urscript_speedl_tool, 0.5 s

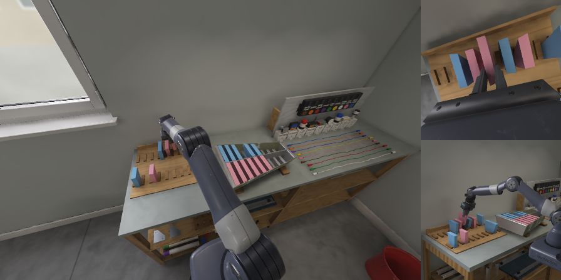R -250 618 704, -11 92 38, 96 0 27, 18. Base. Camera 760, 0 65 76, 100 0 0

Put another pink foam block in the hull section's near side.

speedl(in_tool([0.000, 0.116, -0.184, 0.00, 0.00, 0.00]), a=5)
rq_move(217)
set_base([0.000, 0.000, 0.000])
